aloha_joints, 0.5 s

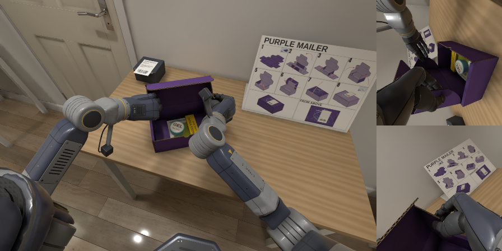R joints -4 30 -50 94 -39 -77 134, 577 30 944, 77 47 -42, 54 -84 4, 1, tips 15 37 125, 21 53 126, 4 52 125, -13 49 122, -28 52 109. L joints 82 44 -81 119 58 -59 -74, 496 228 928, 75 19 -64, -21 98 4, 0, tips 15 -39 124, 19 -52 126, 4 -50 126, -13 -47 121, -28 -49 109. Torso joints 530. Base. Head 12 52. Camera 106 17 1384, 60 13 -79, 21 -98 0
[1.436, 0.766, -1.409, 2.074, 1.012, -1.030, -1.296, 0.00, 0.015, -0.039, 0.124, 0.019, -0.052, 0.126, 0.004, -0.050, 0.126, -0.013, -0.047, 0.121, -0.028, -0.049, 0.109, -0.076, 0.525, -0.866, 1.637, -0.689, -1.351, 2.332, 0.01, 0.015, 0.037, 0.125, 0.021, 0.053, 0.126, 0.004, 0.052, 0.125, -0.013, 0.049, 0.122, -0.028, 0.052, 0.109, 0.530, 0.000, 0.000, 0.000, 0.210, 0.906]

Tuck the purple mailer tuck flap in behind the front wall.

[1.401, 0.909, -1.323, 1.935, 1.386, -1.115, -1.575, 0.01, 0.014, -0.057, 0.117, 0.019, -0.038, 0.120, 0.004, -0.047, 0.123, -0.012, -0.044, 0.120, -0.028, -0.049, 0.109, 0.019, 0.541, -0.883, 1.676, -0.548, -1.271, 2.172, 0.00, 0.016, 0.052, 0.119, 0.020, 0.041, 0.122, 0.004, 0.049, 0.124, -0.012, 0.045, 0.120, -0.028, 0.049, 0.109, 0.530, 0.000, 0.000, 0.000, 0.209, 0.906]
